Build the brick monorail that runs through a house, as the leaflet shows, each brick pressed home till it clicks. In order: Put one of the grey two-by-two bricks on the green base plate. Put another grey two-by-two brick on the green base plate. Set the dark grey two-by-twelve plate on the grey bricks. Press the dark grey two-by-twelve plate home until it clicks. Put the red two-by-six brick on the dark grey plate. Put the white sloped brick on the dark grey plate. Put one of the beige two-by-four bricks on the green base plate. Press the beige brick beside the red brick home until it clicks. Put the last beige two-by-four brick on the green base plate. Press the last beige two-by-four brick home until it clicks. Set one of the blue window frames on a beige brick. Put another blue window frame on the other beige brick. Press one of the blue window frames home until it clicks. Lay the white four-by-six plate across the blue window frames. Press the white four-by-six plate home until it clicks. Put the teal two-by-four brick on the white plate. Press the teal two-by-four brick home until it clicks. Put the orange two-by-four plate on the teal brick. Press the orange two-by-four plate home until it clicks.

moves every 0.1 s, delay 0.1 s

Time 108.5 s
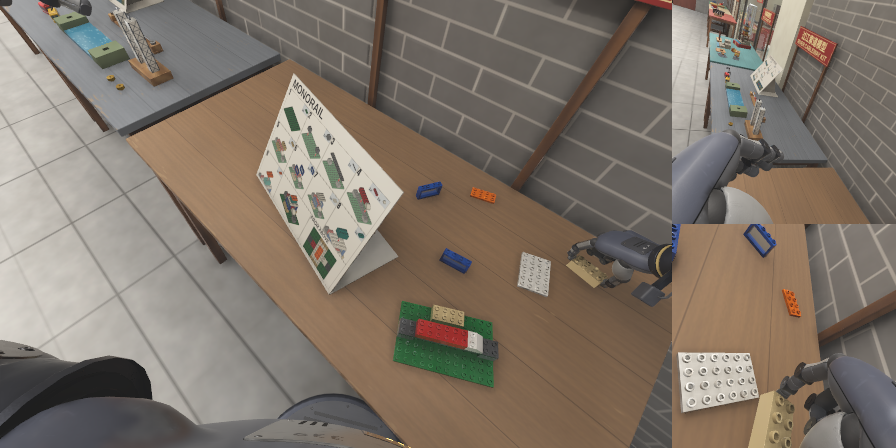C555 R627652323513599505458500591037t511512624i523583626m507545563r490543556l478542551e615610222 L430533344555556563571508430096t515512623i521394624m504394625r487393622l472396602e368565276 E513555

R453492473498483504500t509529495i496470494m500500499
R453492473498484503500t507523497i498476496l500500499
R453492473498484503500t503520497i499480497
R454492472498484503500t499517498i501484498
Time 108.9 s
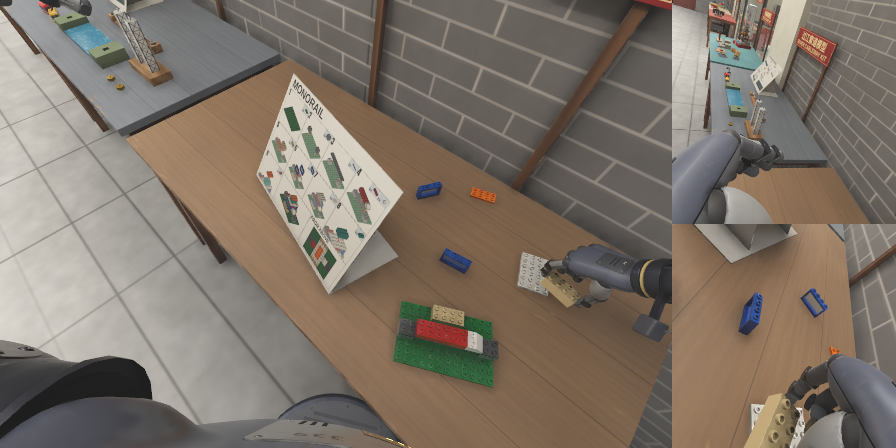C555 R606648311507600505437500578038t519510625i514583625m507545562r490543556l478542551e615608213 L430533344555555563571508430096t515512623i521394624m504394625r487393622l472396602e368565276 E513555

R454493472498484502500t498519498i502482498e497499486
R454494471499484501500t498526496i503475496m500500501l500500501
R453494471500484500500t500535492i505466492
R454495471501484500500t501538491i505463491
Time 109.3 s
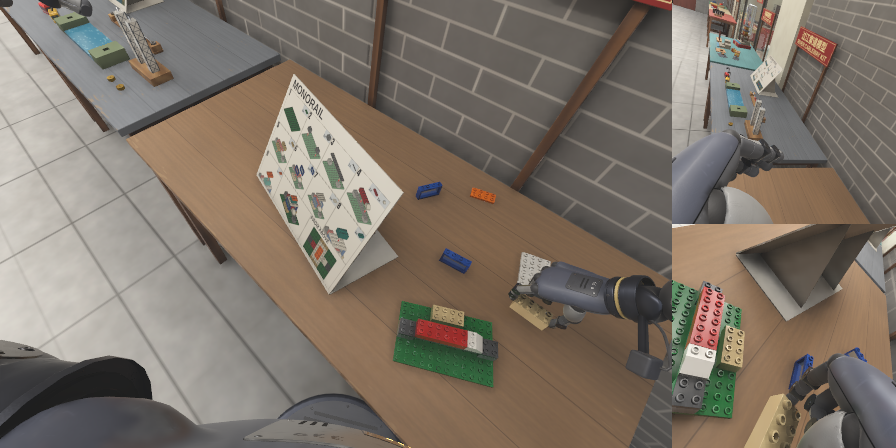C555 R585645299504600505420500560038t518510625i513583625m507545563r490543556l478542551e614608207 L430533344555555563571508430096t515512623i521394624m504394625r487393622l472396602e368565276 E513555

R454497471502483499500l501500500
R454500471503483499500t501536492i505465492
R456505474505483498500t500533493i505467493e491506491
R460512479507483498500t499530494i504471494m500500499e489509491
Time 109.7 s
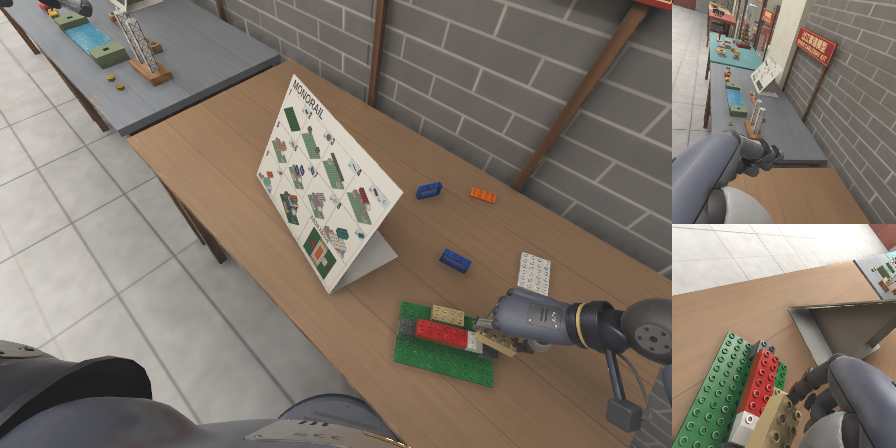C555 R565645286505599510408500538038t517511625i514583625m507545563r490543556l478542551e612608202 L430533344555556563571508430096t515512623i521394624m504394625r487393622l472396602e368565276 E513555

R468521485508486498500t499527495i503473495e486509489
R478534493508494498500t500525496i503475496
R487539500507500499500t500524497i502476497
R494533502504501499500t501523497i502477497
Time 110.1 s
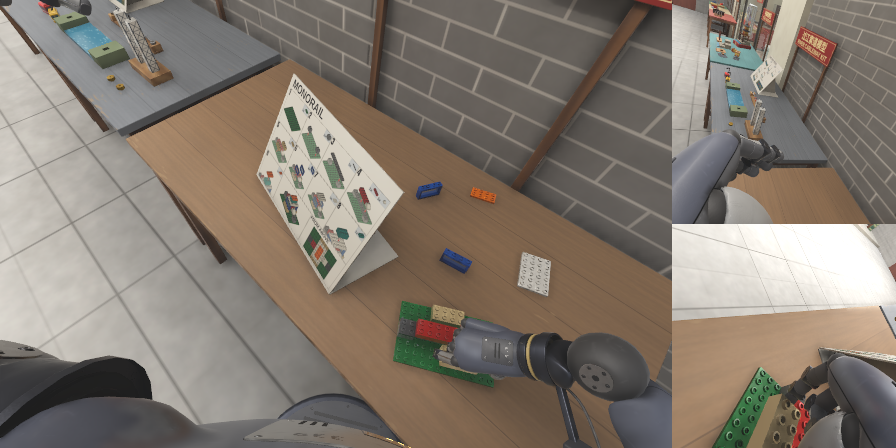C555 R552656282506597522403501524038t515510625i515583625m507545562r490543556l478542551e605612196 L430533344555555563571508430096t515512623i521394624m504394625r487393622l472396602e368565276 E513555

R499521502t501524496
R501509501t501528495i503472495
Rt502534493i503466493
Rt502537491i503463491
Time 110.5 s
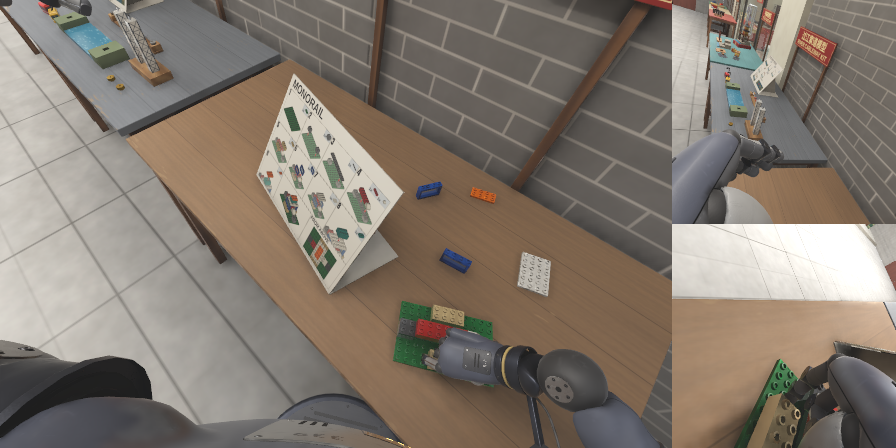C555 R552664283507597525403501524038t515511624i515583625m507545562r490543556l478542551e603613196 L430533344555556563571508430096t515512623i521394624m504394625r487393622l472396602e368565275 E513555

Ri504463491
Ri505464491
R500500500t502534493i505466493
R500501500t502529494i503470494
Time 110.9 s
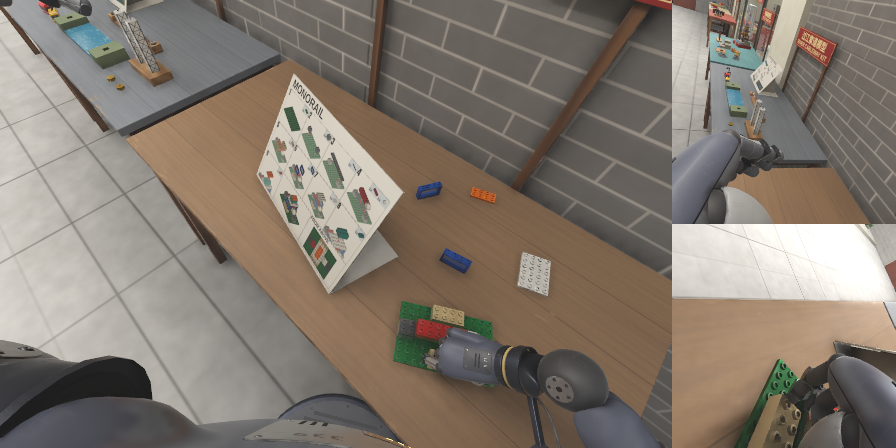C555 R552664283507597525403501524038t515511624i516583625m507545562r490543556l478542551e603613196 L430533344555555563571508430096t515512623i521394624m504394625r487393622l472396602e368565276 E513555

R500503499501500500500t502527495i502473495
R500504499t502524496i502476496
R500504500t501522497i501477497
R500503500i501478497
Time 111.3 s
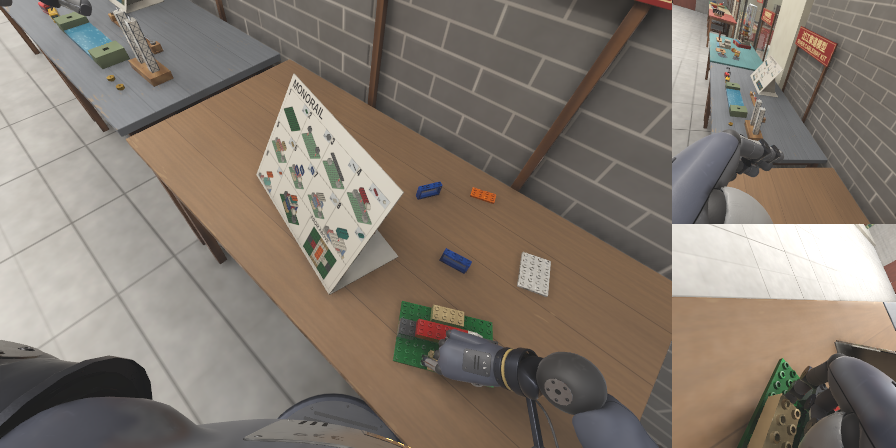C555 R552665283507596525403501524038t515511624i515583625m507545562r490543556l478542551e603613195 L430533344555555563571508430096t515512623i521394624m504394625r487393622l472396602e368565276 E513555

Rt501523497i502477497
R500501500t502526496i503474496
R500501500t502532494i503469494
R500501500t503535492i504465492
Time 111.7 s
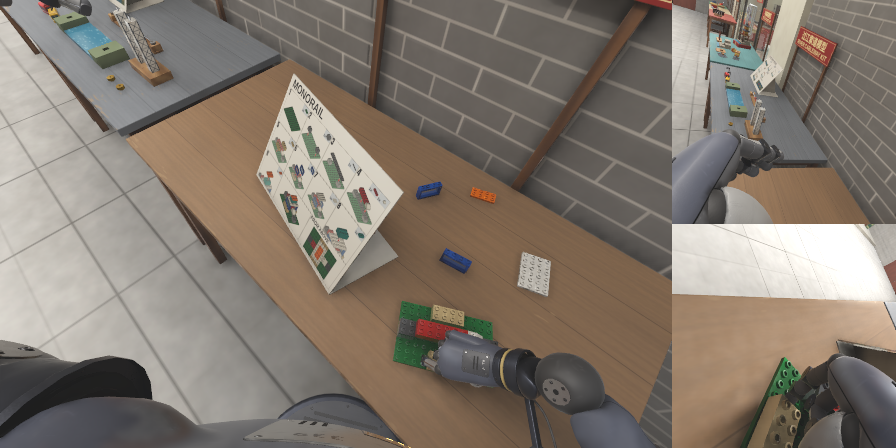C555 R552666283507596525403501524039t515510624i515583625m507545562r490543556l478542551e603614195 L430533344555555563571508430096t515512623i521394624m504394625r487393622l472396602e368565276 E513555

Rt503536492
R500501500
Rt502534493i503466492
R499502500t502532494i503468493
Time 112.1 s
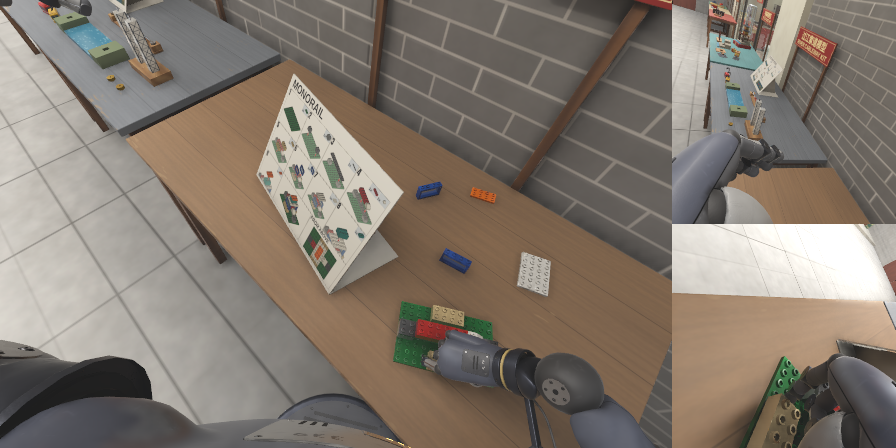C555 R552666283507596526403500524038t515511624i515583625m507545562r490543556l478542551e603613195 L430533344555555563571508430096t515512623i521394624m504394625r487393622l472396602e368565276 E513555

R499502499t502530494i503470494
R500502499t501528495i502473495
R500504500t501526496i502475496
Rt501525496i502476496
R501504500t502524497i503477497
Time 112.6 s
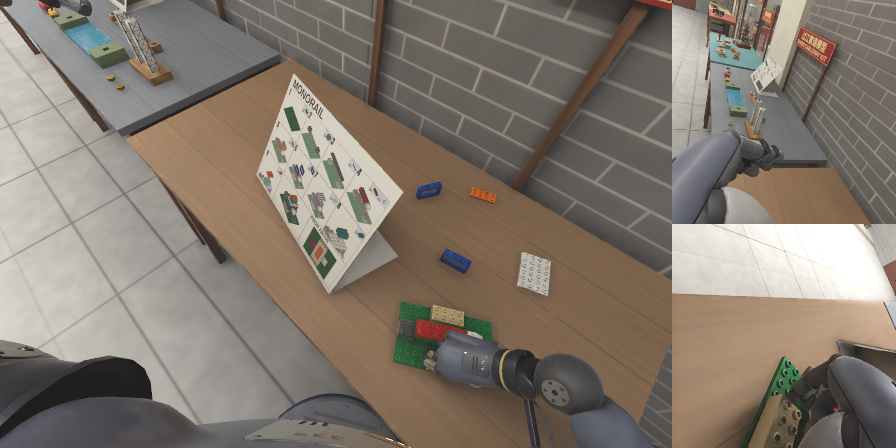C555 R552666283507596526403500524039t515510624i515582625m507545562r490543556l478542551e602614195 L430533344555555563571508430096t515512623i521394624m504394625r487393622l472396602e368565276 E513555

hold
Rt502526496i503475496
Rt502530495i503471495
Rt502534493i503468493
Rt503535492i504466492
R500503500t503535493
R500500501t503534493i504467493
R500499500t501519498i501481498
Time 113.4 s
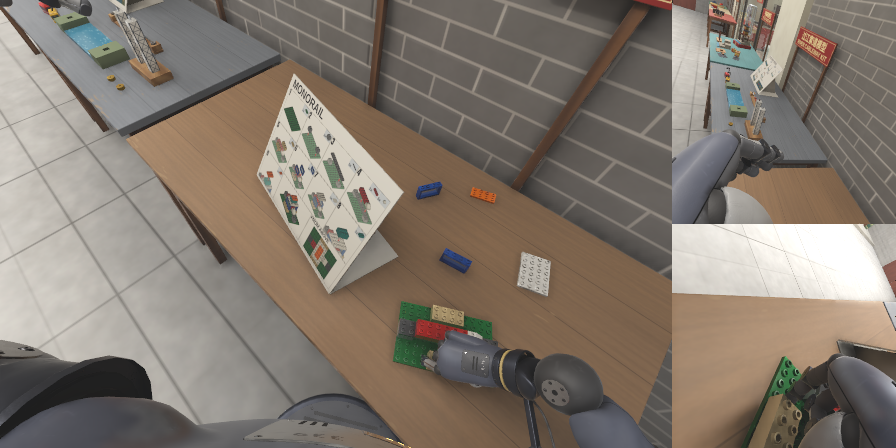C555 R552666283507596526403500525038t515510624i515582625m507545562r490543556l478542551e603614195 L430533344555555563571508430096t515512623i521394624m504394625r487393622l472396602e368565276 E513555

R500499500t499502500i499498500
Rt499499500i499501500
Rt499498500i500502500
Rt500497500i500503500
Rt500494500i500507500m500499502r500499502l500499501
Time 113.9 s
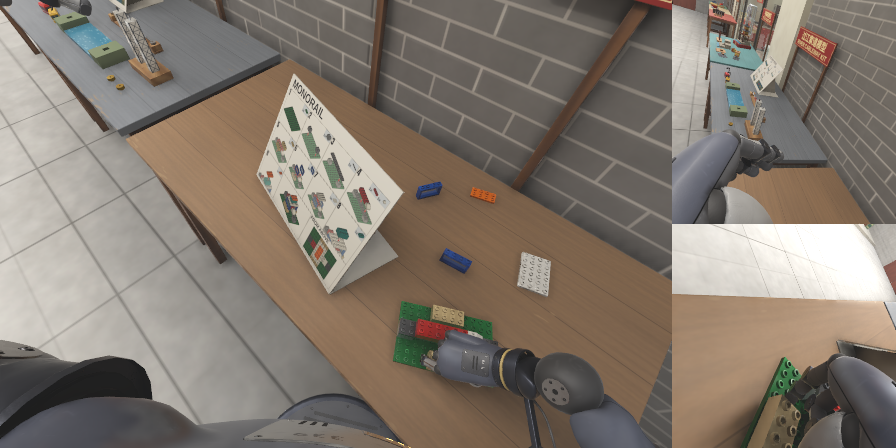C555 R552666283507596525403501524043t514507624i514585625m507545562r490543556l478542551e603614195 L430533344555555563571508430096t515512623i521394624m504394625r487393622l472396602e368565276 E513555

Rm500498507r500497503l500499504
Rt500497500i500503500m500499508r500498506l500499503
R500497500i501500500m500499507r500500505l501499505
R500492500m500500505r500500503l500500503e500500499
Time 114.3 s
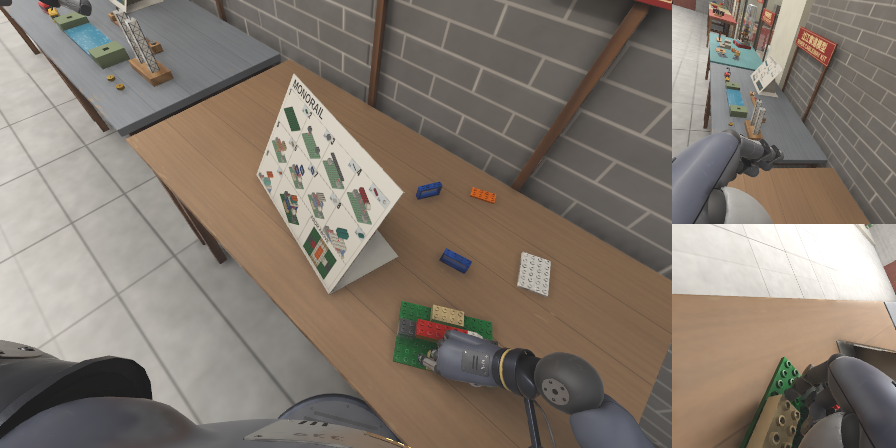C555 R552665283507596525403501524049t515502624i514591625m507543570r490541561l478540555e603613195 L430533344555555563571508430096t515512623i521394624m504394625r487393622l472396602e368565276 E513555

R500487500498499501500t500501500m500500504r500500502l500500503e501500503
R498484501494499503500r500500502l500500502e504502512
R496485504489500505500r500500502
R493490506486500507500r500500502
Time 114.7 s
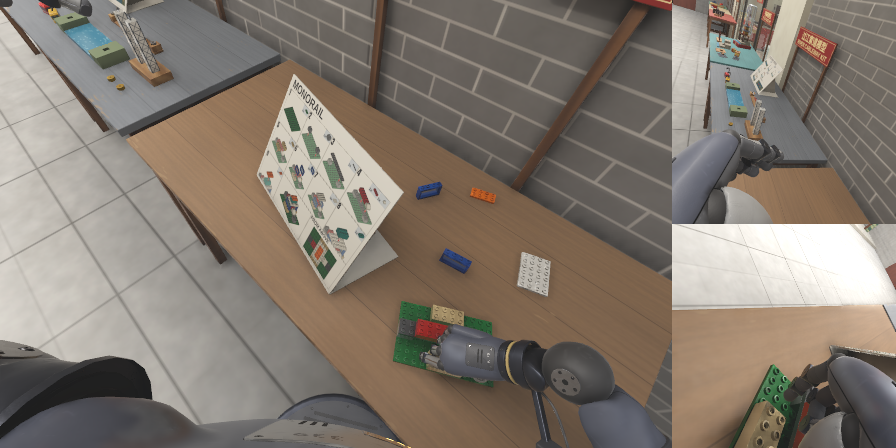C555 R551659283503599517403498524049t515503624i515590625m507543574r490541564l478540558e604615200 L430533344555555563571508430096t515512623i521394624m504394625r487393622l472396602e368565276 E513555

R489496507484500508500l501500501
R486499507484500508500r500500501
R485502507485500507500r500499501
R485507506488500506500l500499501
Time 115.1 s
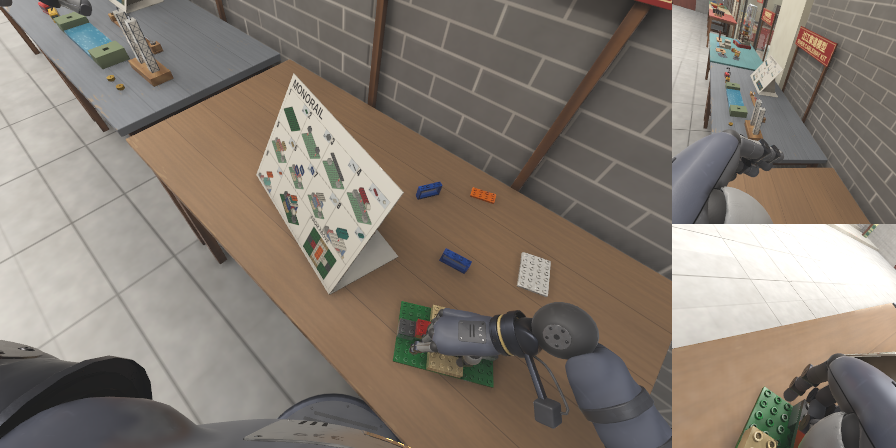C555 R544658285491599493403493525049t515503624i515590625m507543574r490541565l479540559e602620213 L430533344555556563571508430096t515512623i521394624m504394625r487393622l472396602e368565276 E513555

R488510505491500504500
R494510502
R499510500
R501510499
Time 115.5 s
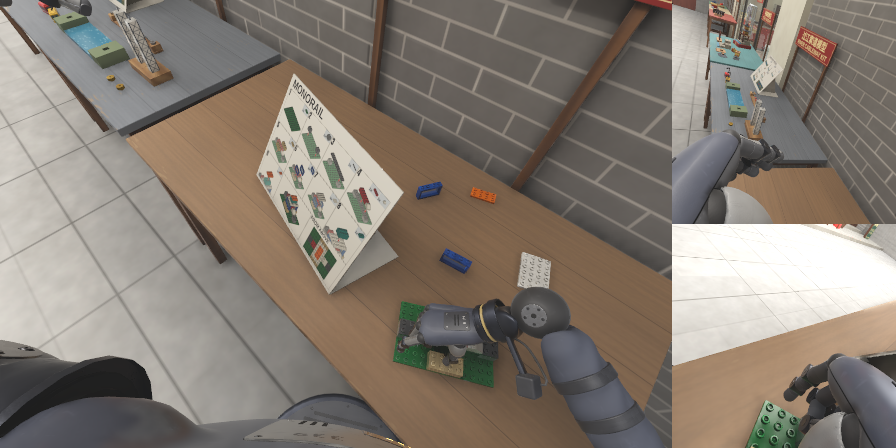C555 R541662286488598485404492525049t515502624i515590625m507543574r490540566l478539560e599623217 L430533344555555563571508430096t515512623i521394624m504394625r487393622l472396602e368565276 E513555

R502513499
R502515499t501501500
R502518498
R503521497
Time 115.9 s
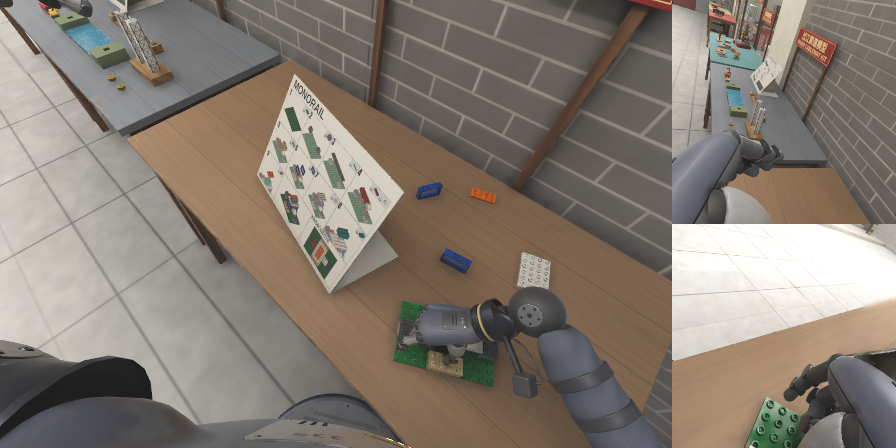C555 R542663287490599486403494526049t517502624i515590625m507543574r490540566l478539560e600623219 L430533344555555563571508430096t515512623i521394624m504394625r487393622l472396602e368565276 E513555

R503522497t498502501
R503522496
R502518496t497502501
R502510497t496502502
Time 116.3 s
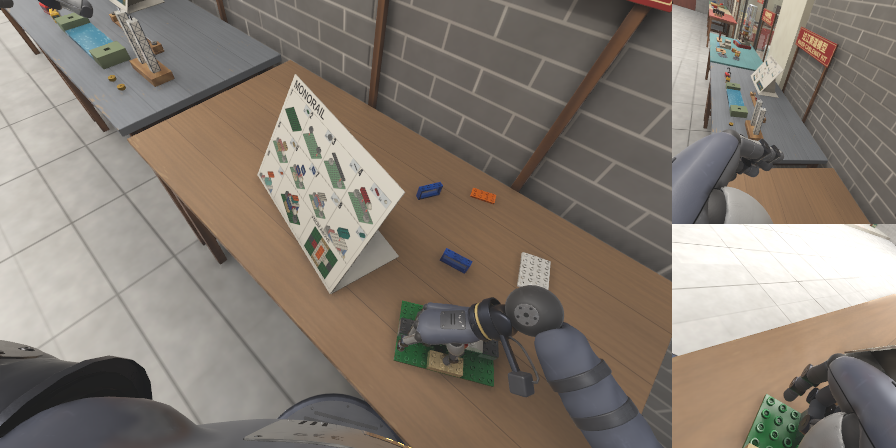C555 R542663287493599486403497526049t517503624i515590625m507543574r490540566l478539560e600623219 L430533344555555563571508430096t515512623i521394624m504394625r487393622l472396602e369565276 E513555

R502502497e497501492
R501494498t496501501
R500491499
R499493500t499499499
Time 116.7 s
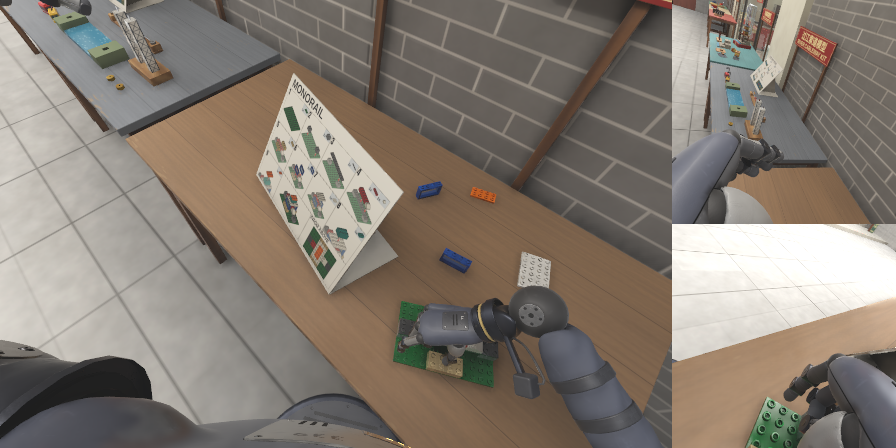C555 R541660286489598485404493525047t513504625i515590625m507543574r490540566l478539560e599623218 L430533344555556563571508430096t515512623i521394624m504394625r487393622l472396602e367565275 E513555

Rt502499499
hold
R501500500
hold
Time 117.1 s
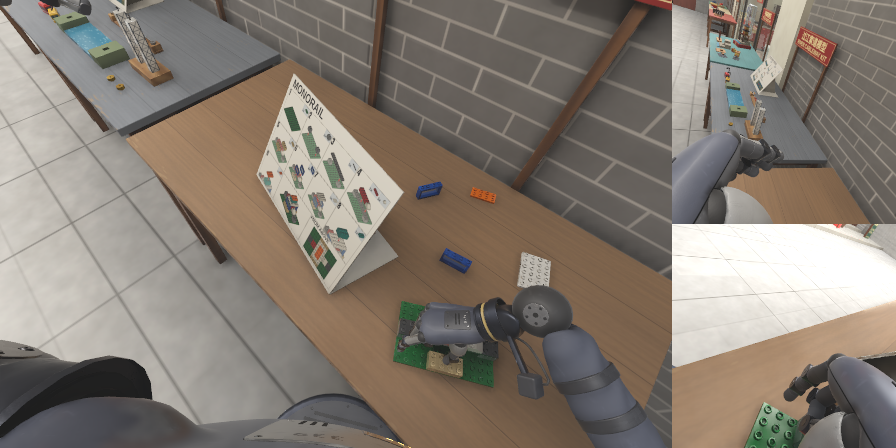C555 R541660286487598485404491525048t515504624i515590625m507543574r490540566l478539560e599623217 L430533344555555563571508430096t515512623i521394624m504394625r487393622l472396602e368565276 E513555

R500499500
R500490500
R502479502t500497500i500503500
R512472511498501501500t500494500i500506500
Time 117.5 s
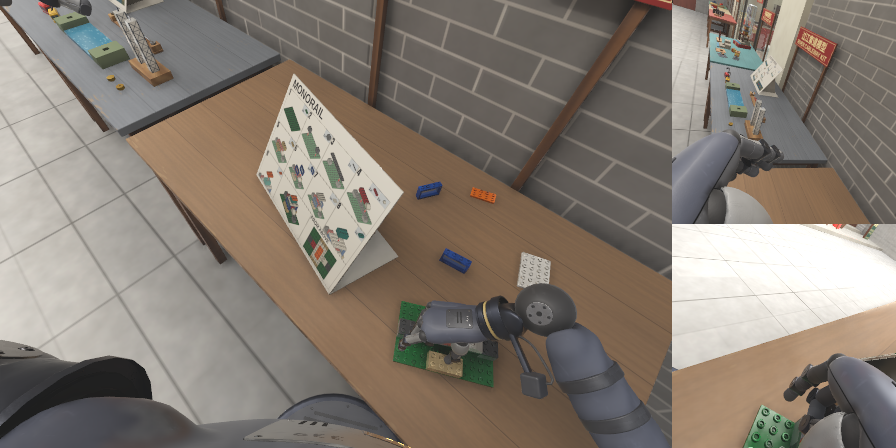C555 R542655287488598486404491525049t515503624i515591625m507543574r490540566l478539560e600622218 L430533344555555563571508430096t515512623i521394624m504394625r487393622l472396602e368565276 E513555

R522469522495503501500
R526475535492506501500
R525483545489509502500
R520491551488510502500e494498548
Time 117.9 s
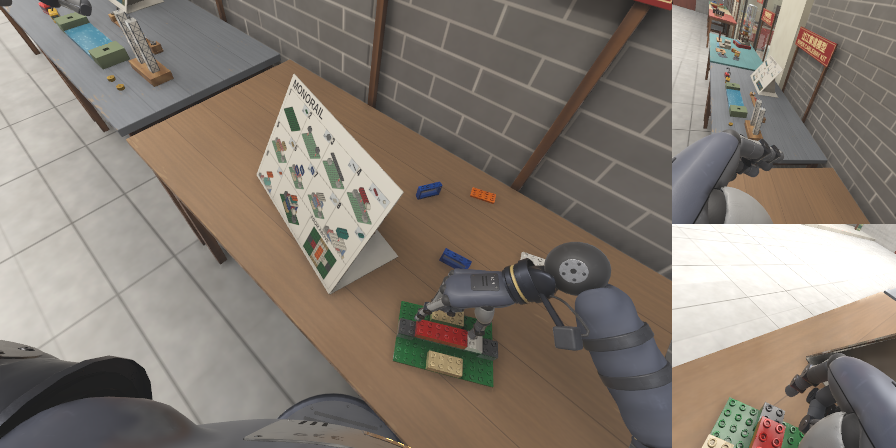C555 R552644300483596476406493535057t515498624i515596625m507543574r490540566l478539560e604619233 L430533344555555563571508430096t515512623i521394624m504394625r487393622l472396602e367565276 E513555

R516496554489510502500e489497550
R514501554490509502500
R514504554492508501500
R517510551494508500500
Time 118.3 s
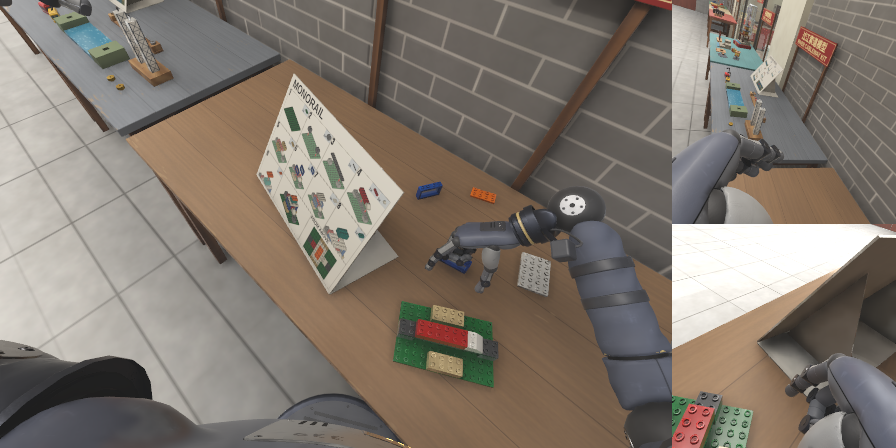C555 R558644324476590464412496548057t515498624i515596625m507543574r490540566l478539560e599616255 L430533344555555563571508430096t515512623i521394624m504394625r487393622l472396602e368565276 E513555

R522515548495508500500
R529519540495507500500
R533522532496505500500
R530520522
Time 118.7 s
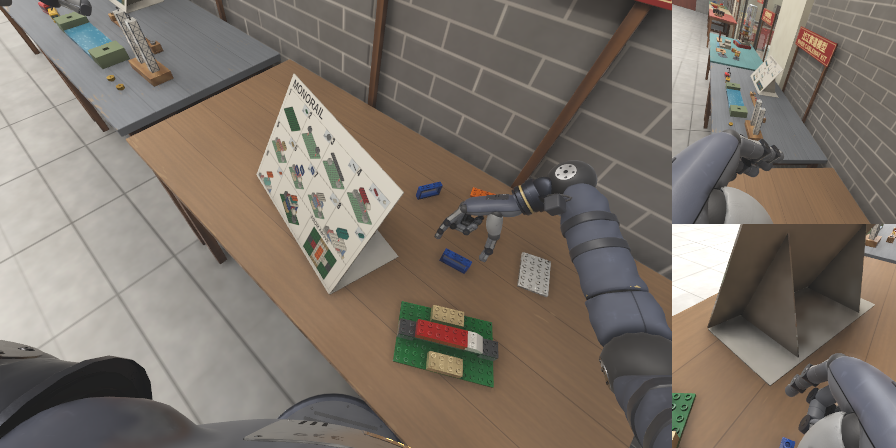C555 R570651341471586458418500557057t515498624i515596625m507543574r490540566l478539560e595608273 L430533344555556563571508430096t515512623i521394624m504394625r487393622l472396602e368565275 E513555

R523515513
R513508505
R505503501
hold
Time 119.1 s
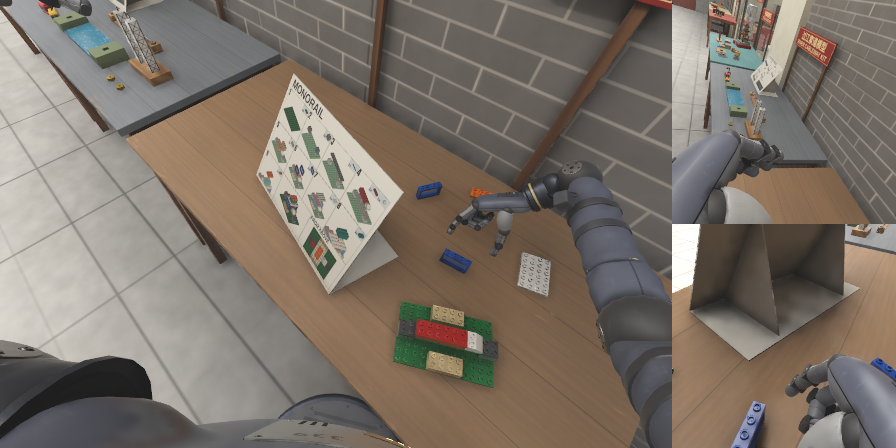C555 R576655345471586459418500557057t515498624i515596625m507543574r490540566l478539560e595603278 L430533344555555563571508430096t515512623i521394624m504394625r487393622l472396602e368565276 E513555

hold
R494500495t500504500i500497500
R488501490t500506501i500495501
R486507488t501520501i501481501m500500498r500501498l501500498
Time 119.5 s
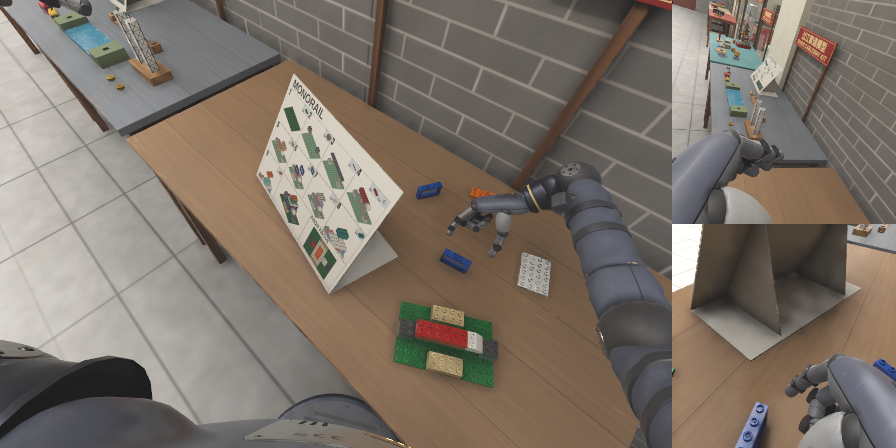C555 R574655343472587459418500557053t515501624i515594626m507543574r490540566l478539560e595606275 L430533344555556563571508430096t515512623i521394624m504394625r487393622l472396602e368565275 E513555

R487514488t500505500i500495500m499500500r500501500l501500500
R491521492t501515500i501486500m500500498r500501498l500500498
R496524497t499490499i499510499m500500501r500500501l500500501
R499520499t500490499m500500501
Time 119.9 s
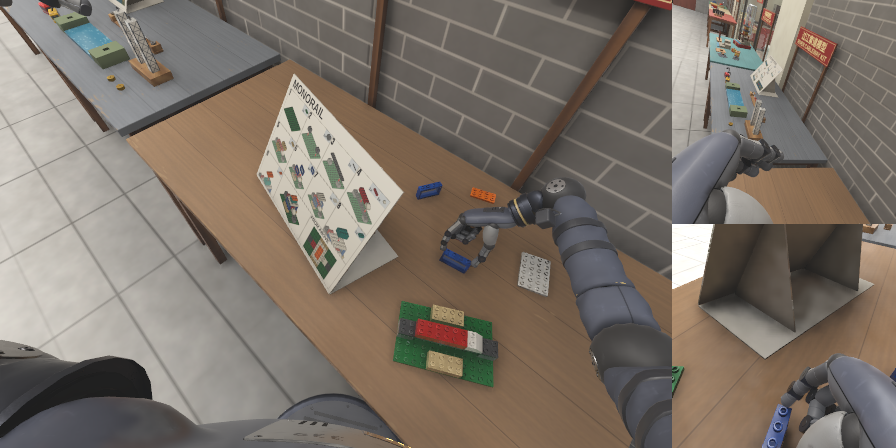C555 R570663340472587459418500557040t517509625i516584626m506543573r490541565l479539558e593610272 L430533344555555563571508430096t515512623i521394624m504394625r487393622l472396602e368565276 E513555

R499517498t499503499i500498499
R500508500t501524498i502476498m500500498r500500498l500500498
Rt502541493i503460493m500500497r500500497l501500497
Rt500504500i500496500m500500501r500500501l500500501
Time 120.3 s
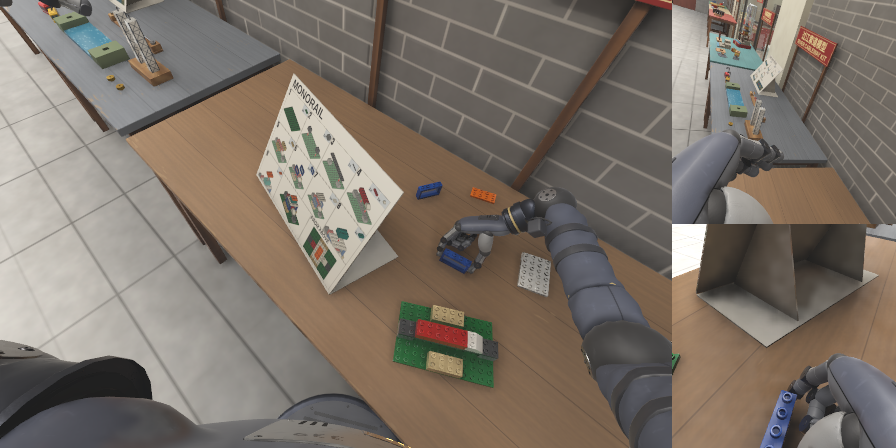C555 R570667339472587459418500557038t515510625i516583626m506543572r490540564l479539558e592610273 L430533344555556563571508430096t515512623i521394624m504394625r487393622l472396602e368565276 E513555

Rt501520497i501480497m500500499r499500500l500501500
Rt503536492i504465492m500500497r500501498l500501498
Rt503544488i504458488m500500497r500500497
Rt504545487i505457487m500500497r500500497
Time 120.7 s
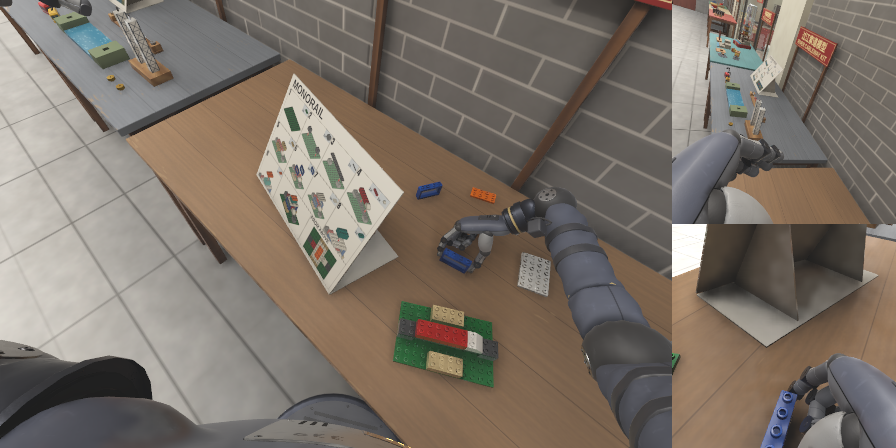C555 R570667339472587459418500557037t515511624i515583625m506543570r490541563l479540556e592610273 L430533344555556563571508430096t515512623i521394624m504394625r487393622l472396602e368565275 E513555

Rt503544487m500500497r500500497l501501498
R500500500t503540489i502460488l501501498
Rt509538490i485462488m500500497r500501497l500501498
Rt514535491i485463489m500500497r500501497l500500498
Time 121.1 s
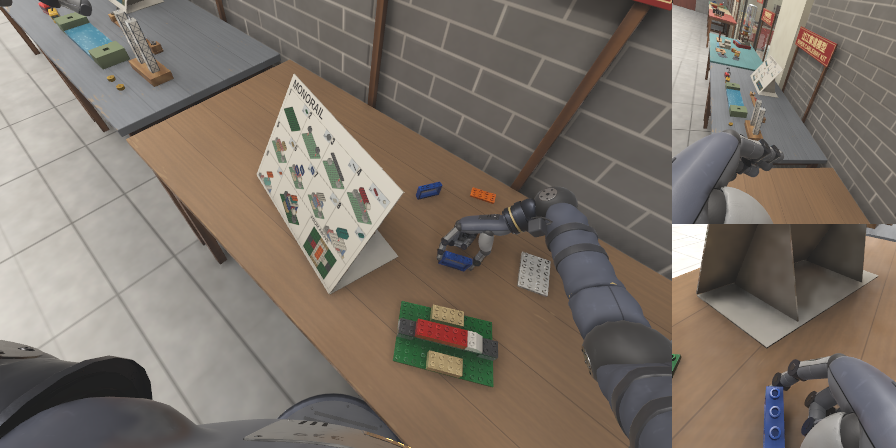C555 R570667340472587459418500557036t510512624i520583626m506543567r490541560l479541554e592610273 L430533344555555563571508430096t515512623i521394624m504394625r487393622l472396602e368565276 E513555

Rt513532493i497467492m500500497l500500498
Rt508526496i498474496r500501498l500501498
Rt501521497i499480497m500501498r500501498
Rt497516499i501485499l500501499
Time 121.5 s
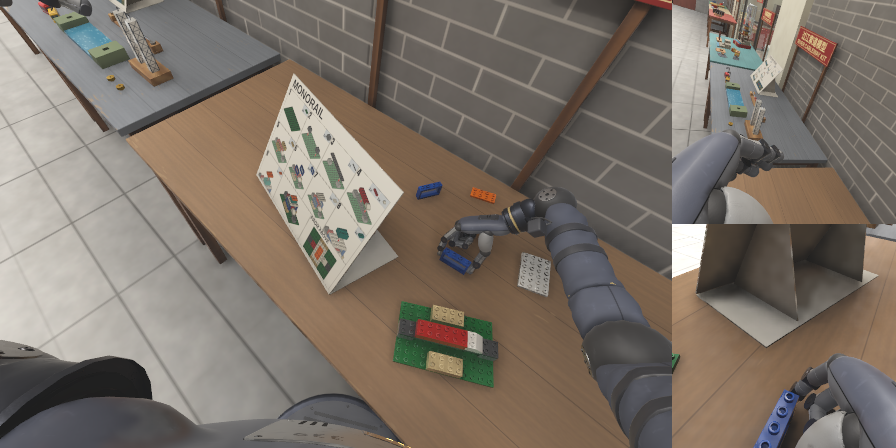C555 R570667340472587459418500557037t522511624i513583625m506544564r490542557l478542552e592610273 L430533344555555563571508430096t515512623i521394624m504394625r487393622l472396602e368565276 E513555

R500499500t496513499i502488499r500501499
R500493500t496516499i503486499m500501500
R500484499t498525496i503477497
R495478491502498499500t501537491i505464492m500500501r499500501l500499500
